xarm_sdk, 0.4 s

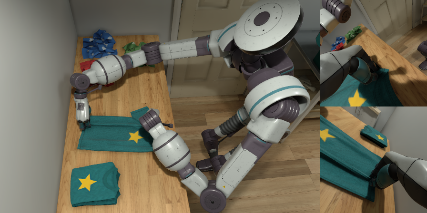R 877 -117 822, 0 0 -100, 20 98 0, 0, tips 21 44 154, 30 64 155, 6 63 155. L 523 -45 821, 0 0 -100, 20 98 0, 4, tips 21 -43 153, 30 -68 155, 6 -68 155. Base. Camera 710 720 2019, -17 -59 -79, -98 20 5
right.set_servo_cartesian([876.9, -117.4, 822.0, -179.7, 0.0, 168.3])
right.set_gripper_position(0)
right.move_thumb(20.9, 43.6, 154.2)
right.move_index(29.6, 64.3, 155.2)
right.move_middle(5.6, 62.9, 154.8)
left.set_servo_cartesian([522.9, -45.4, 821.0, 179.9, 0.3, 168.4])
left.set_gripper_position(30)
left.move_thumb(21.1, -43.0, 152.8)
left.move_index(29.6, -67.7, 154.9)
left.move_middle(5.7, -67.6, 154.6)
base.move(0.0, 0.0, 0.0)

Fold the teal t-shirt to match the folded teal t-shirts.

right.set_servo_cartesian([877.9, -115.3, 818.0, -179.8, 0.0, 168.4])
right.move_thumb(26.0, 83.1, 137.2)
right.move_index(28.8, 40.5, 143.6)
right.move_middle(6.6, 51.2, 148.6)
left.set_servo_cartesian([523.3, -43.1, 817.4, 179.9, 0.1, 168.3])
left.set_gripper_position(0)
left.move_thumb(20.9, -48.1, 153.0)
left.move_index(29.6, -61.8, 154.4)
left.move_middle(5.6, -61.8, 154.6)
